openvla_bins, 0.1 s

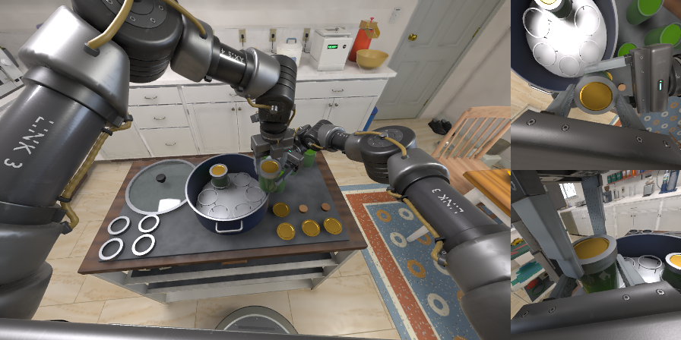R 46 17 620, -68 66 -32, -72 -51 47, 68. L 46 -10 590, 0 67 74, 95 -24 22, 72. Camera 685, 0 -68 -73

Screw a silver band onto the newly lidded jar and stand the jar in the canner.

128 128 128 128 128 128 136 128 128 128 128 128 128 145
